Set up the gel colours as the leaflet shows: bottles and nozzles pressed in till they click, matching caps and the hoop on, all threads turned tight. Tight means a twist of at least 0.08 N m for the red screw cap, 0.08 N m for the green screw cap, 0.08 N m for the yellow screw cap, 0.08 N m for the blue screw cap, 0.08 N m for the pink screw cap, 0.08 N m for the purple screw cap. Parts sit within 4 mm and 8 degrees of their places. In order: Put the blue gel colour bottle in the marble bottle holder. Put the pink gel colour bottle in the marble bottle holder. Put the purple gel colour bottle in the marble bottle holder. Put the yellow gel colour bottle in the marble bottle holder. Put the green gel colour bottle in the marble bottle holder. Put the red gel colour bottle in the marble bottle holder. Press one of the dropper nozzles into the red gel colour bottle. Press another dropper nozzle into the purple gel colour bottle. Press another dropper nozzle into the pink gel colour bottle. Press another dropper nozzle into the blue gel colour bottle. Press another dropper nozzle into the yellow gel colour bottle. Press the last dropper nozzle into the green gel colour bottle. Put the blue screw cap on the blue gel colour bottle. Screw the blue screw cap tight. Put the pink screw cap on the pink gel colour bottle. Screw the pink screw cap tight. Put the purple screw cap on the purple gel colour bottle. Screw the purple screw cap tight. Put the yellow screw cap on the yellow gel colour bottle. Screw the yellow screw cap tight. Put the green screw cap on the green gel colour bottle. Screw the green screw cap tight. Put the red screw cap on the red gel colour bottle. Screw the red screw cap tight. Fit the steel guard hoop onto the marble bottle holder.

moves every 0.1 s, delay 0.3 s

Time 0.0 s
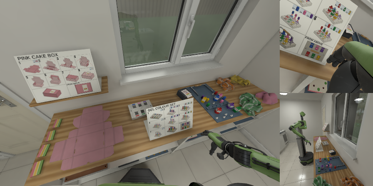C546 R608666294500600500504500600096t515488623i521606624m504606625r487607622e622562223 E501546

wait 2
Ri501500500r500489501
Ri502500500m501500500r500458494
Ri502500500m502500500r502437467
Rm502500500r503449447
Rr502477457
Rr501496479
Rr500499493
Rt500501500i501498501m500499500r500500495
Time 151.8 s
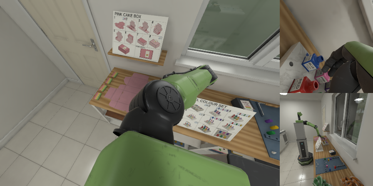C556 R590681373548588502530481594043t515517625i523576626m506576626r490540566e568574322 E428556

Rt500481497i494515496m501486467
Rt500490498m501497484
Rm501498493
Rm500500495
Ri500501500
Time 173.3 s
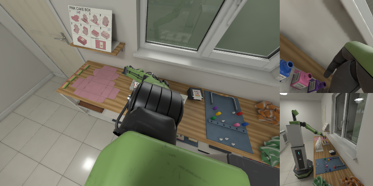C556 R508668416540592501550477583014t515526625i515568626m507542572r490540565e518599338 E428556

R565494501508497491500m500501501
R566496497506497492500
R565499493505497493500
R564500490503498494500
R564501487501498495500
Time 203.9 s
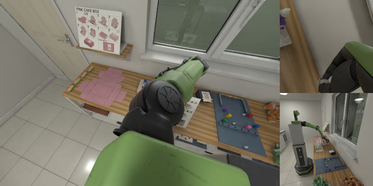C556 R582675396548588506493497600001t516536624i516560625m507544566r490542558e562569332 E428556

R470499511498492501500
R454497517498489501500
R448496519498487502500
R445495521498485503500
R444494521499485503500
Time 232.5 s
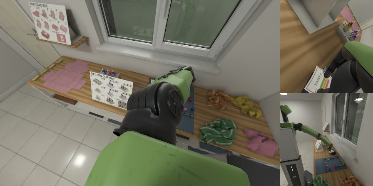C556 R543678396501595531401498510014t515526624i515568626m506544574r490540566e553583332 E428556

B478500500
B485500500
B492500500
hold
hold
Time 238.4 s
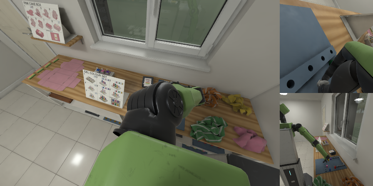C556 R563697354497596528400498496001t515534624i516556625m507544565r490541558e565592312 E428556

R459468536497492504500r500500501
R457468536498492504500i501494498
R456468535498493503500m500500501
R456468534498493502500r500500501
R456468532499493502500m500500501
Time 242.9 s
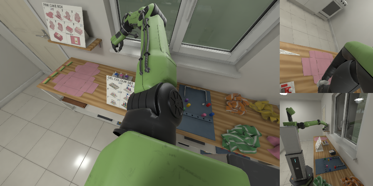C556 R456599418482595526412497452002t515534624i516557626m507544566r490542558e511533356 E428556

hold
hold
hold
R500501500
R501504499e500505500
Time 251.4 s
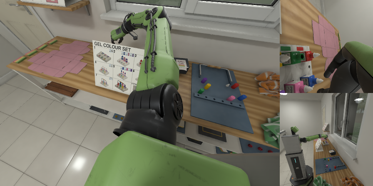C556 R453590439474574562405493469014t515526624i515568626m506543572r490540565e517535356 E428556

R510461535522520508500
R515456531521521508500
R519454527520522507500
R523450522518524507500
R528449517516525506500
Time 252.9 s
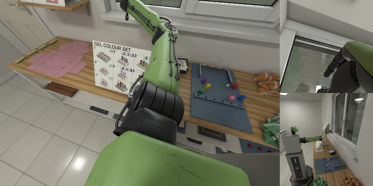C556 R488527465553515583424464555014t515526624i515568626m506543574r490540566e525545355 E428556

R547460479496518508500
R550463475495517508500
R552466473494515508500
R554470471493513509500
R556474470492511509500
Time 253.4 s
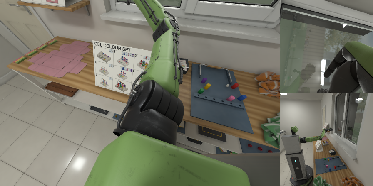C556 R509510455571526565447459574014t515526624i515568626m506543574r490540566e526542355 E428556

R557478470492510509500
R558483470492508509500
R555488471493506509500
R536494481496504506500
R514498492498502502500
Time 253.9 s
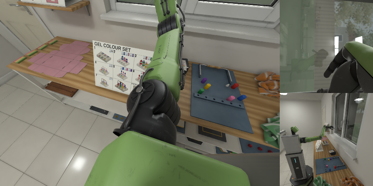C556 R538498439576546547468464588014t515526624i515568626m506543574r490540566e530539353 E428556

hold
hold
hold
hold
hold
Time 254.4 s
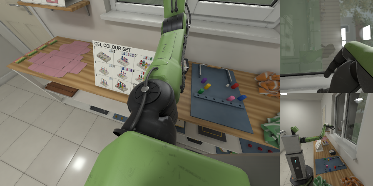C556 R547497434575551542473466590014t515526624i515568626m506543574r490540566e533538352 E428556

R500500500
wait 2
R500499499
hold
R513499494499500502500
R536499483496501506500
R555501474495502509500
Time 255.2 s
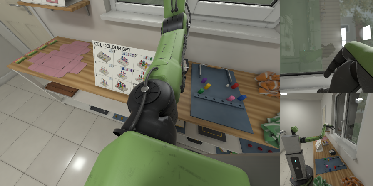C556 R547497434575551542473466590014t515526624i515568626m506543574r490540566e533538353 E428556

R562506470494502510500
R561512471495501510500
R559517473495501509500
R557522474496501509500
R556526474496501508500
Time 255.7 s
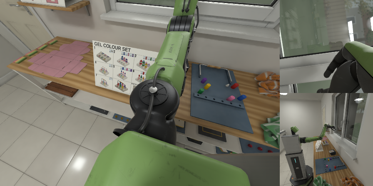C556 R572500422567565536479469593014t515526624i515568626m506543574r490540566e539538350 E428556

R555531475496501508500
R552535477496502508500
R549538478497502507500
R547541478497501506500
R545544478498501506500
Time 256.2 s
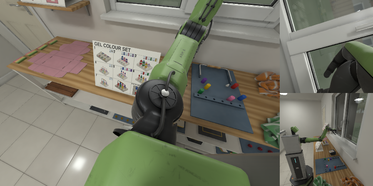C556 R600515408556577531485473595014t515526624i515568626m506543574r490540566e549543345 E428556

R542547479497502506500
R539550479497502506500
R537551479497502505500
R535552478497503505500
R532553478496503504500
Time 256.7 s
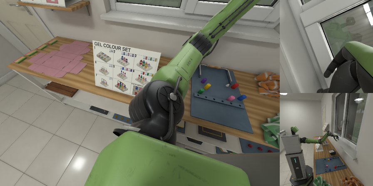C556 R622539396548584526490476597014t515526624i515568626m506543574r490540566e557552340 E428556

R530554477496503504500
R528555476496504503500
R527556475496504503500
R525556474496504502500
R523555472495504502500
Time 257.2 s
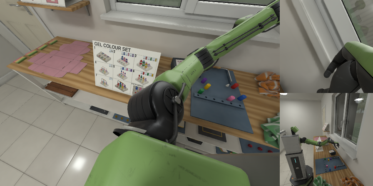C556 R638567384542589518497481598014t515526624i515568626m506543574r490540566e563563332 E428556

R522554470495505502500
R521553468495505501500
R520552466494505501500
R518545468494505500500
R514535473495504500500
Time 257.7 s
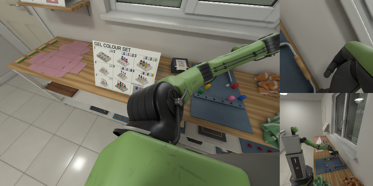C556 R650596369540592508505489599014t515526624i515568626m506543574r490540566e566575324 E428556

R510526479496503500500
R508518483497502500500
R506514487498502499500
R506511488498502499500
R504508491
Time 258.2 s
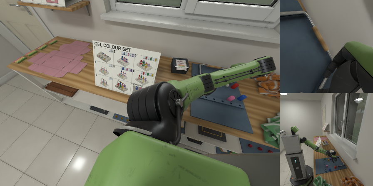C556 R656614355539592498512497599014t515526624i515568626m506543574r490540566e569581316 E428556

R502504495
hold
hold
R500499500
R500504501
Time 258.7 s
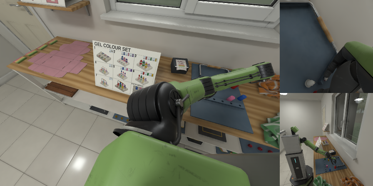C556 R658618352540592495513499599014t515526624i515568626m506543574r490540566e569583314 E428556

R500512503
R500518503
R500518502
R500515500499500500500
R500511500
R500507500500500499500
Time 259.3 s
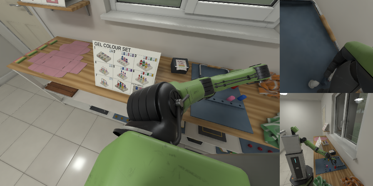C556 R658623353540592495514500599014t515526624i515568626m506543574r490540566e569584314 E428556

hold
hold
hold
Rt500505500i500493500
hold
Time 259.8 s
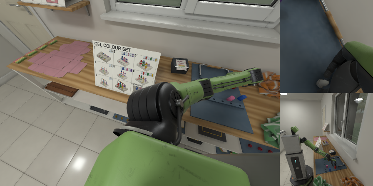C556 R658627353540591495514500599014t515526624i515568626m506543574r490540566e569585313 E428556

Rt500505500i501493500
Rt500504500i501493500
Rt500504500i501493500
Rt500504500i501493500
Rt500501500i500496499
Rt500505498i501493497m500500499
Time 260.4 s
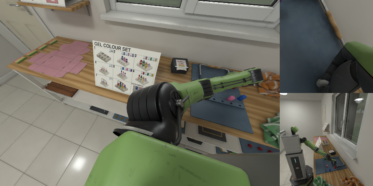C556 R658627353540591495514500599004t515532625i516559626m506543574r490540566e569585313 E428556

Rt501510496i502489495m500500497r500500497
Rt502515495i502491496
Rm500500497r500500497
Rt502515496i502487495m500500497r500500497
Rt501513497m500500497
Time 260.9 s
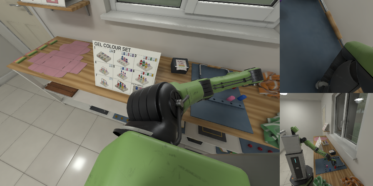C556 R658627353541591495514500599001t515532624i516554626m506544572r490540564e569585313 E428556

Rm500500497r500500497
hold
Rm500500497r500501497
hold
R500501499m500500497r500501498
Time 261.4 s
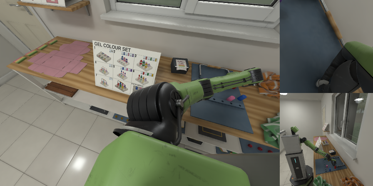C556 R658627353540591495514500599000t515534624i516556626m506544568r490540560e569585313 E428556

hold
Rm500501498r500501499
hold
hold
R499491500t502511497i502487496m500501499r500501499
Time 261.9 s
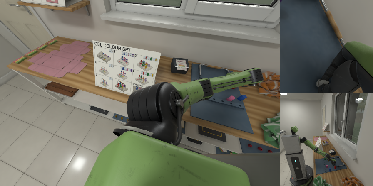C556 R658627353541591495514500599001t515534624i516556626m506544564r490542557e569585313 E428556

R498479503501499501500t502510497i501488496
R494466514502498502500t502509498i501489497
R488459526504497503500i502490497
R483454535505496503500t501508498m500499501r500500501
R481451538505496503500i501491497
R479448537505496502500m500499502r500500502
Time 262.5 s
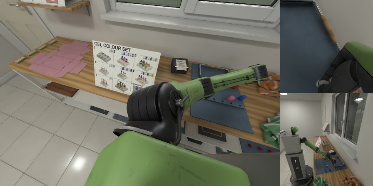C556 R656618356539592497512498599002t515534625i516556626m506546563r490543556e569581317 E428556

R478447535504496502500
R477446534504496501500
R476447532504497501500m500500501r500499501
R475446530504498500500t501508498
R474446528503498499500
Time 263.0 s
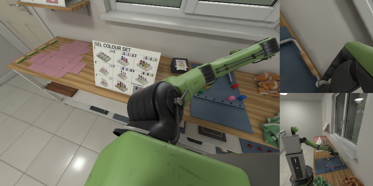C556 R646592376535593507505490599001t516534625i516556626m506544565r490543558e567569326 E428556

R472446527503498498500
R470446526503499498500
R468447526503499498500
R466448525502500497500
R464450524502500496500
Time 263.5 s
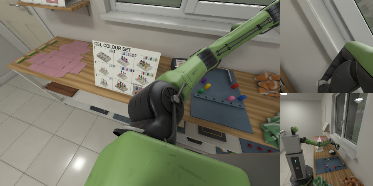C556 R633563391536592514501484599001t516534625i516556626m506544566r490542558e563557334 E428556

R461451524503500496500
R459453524503500496500
R456455524503501495500
R454459524503501494500
R451462524504501494500
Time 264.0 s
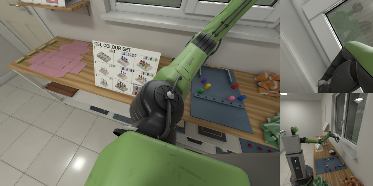C556 R615537405542589518500480598001t516534625i516556626m506544566r490542558e556545341 E428556

R448465525505501493500
R446468525505501493500
R444472526505501493500
R443477526506501492500
R441481527507500492500
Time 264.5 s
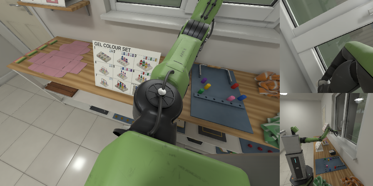C556 R591517418552583522499475597001t516534625i516556626m506544566r490542558e546538347 E428556

R441487527508500492500
R439492527508499491500
R443497525508498492500
R463499516506498495500
hold
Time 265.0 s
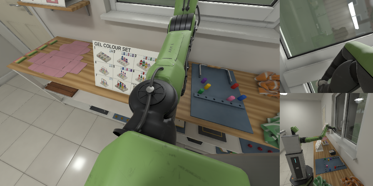C556 R561507433563571530496464593001t516534625i516556626m506544566r490542558e536537351 E428556

R500499500
R502499499
R496500502501499500500
R476502511504497496500
R454507520507496493500
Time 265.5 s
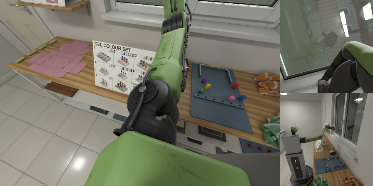C556 R549506439567565536492458591001t516534625i516556626m506544566r490542558e533537353 E428556

R441513526509494491500
R439518526510492491500
R441522525510489492500
R444525523509487492500
R445529522508485493500
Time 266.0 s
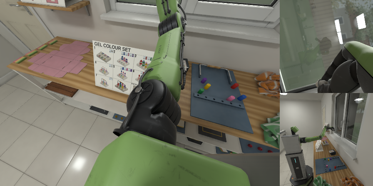C556 R530509448570554546482451585001t516534625i516556626m506544566r490542558e529540354 E428556

R446532520507483493500
R447536517506481494500
R448538514504479494500
R450541511501477494500
R452543507499476494500
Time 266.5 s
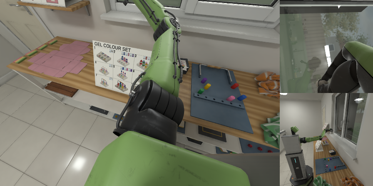C556 R502524460563536569455444570001t516534625i516556626m506544566r490542558e526543355 E428556

R458540502497478496500
R475524500498487498500
hold
R499500500500499500500
hold
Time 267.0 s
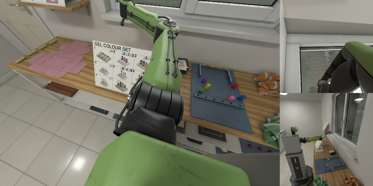C556 R477544465536532588428450548001t516534625i516556626m506544566r490542558e525547355 E428556

hold
R495507499499497500500t500508498i502492498
R490514498499494499500
R486518498498492498500
R485520497497491498500
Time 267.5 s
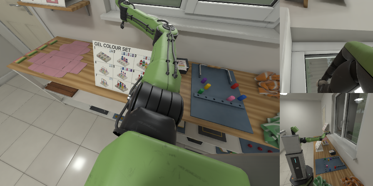C556 R476545465535532588427450547001t516534625i516556626m506544566r490542558e525547355 E428556

R484521496496490498500
R484522495495490498500
R485521495495489498500
R485522494495489498500
R484525491493487498500
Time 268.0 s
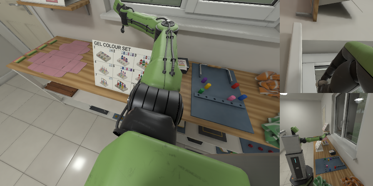C556 R468554464522535591419454537001t515534625i517556627m506544566r490542558e525543355 E428556

R482529488491486497500
R478532483488483495500
R476536478485481493500
R477535474482480492500
R479535469481481492500
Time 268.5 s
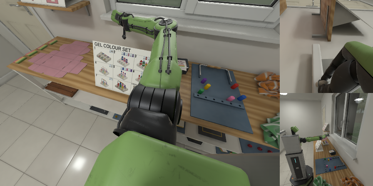C556 R459569459503546589410462523001t515534625i517556627m506544566r490542558e524541355 E428556

R481531466481483491500
R482529463480484490500t502508498i500492497
R484527461480484489500
R486526459480485489500
R489524463483489490500
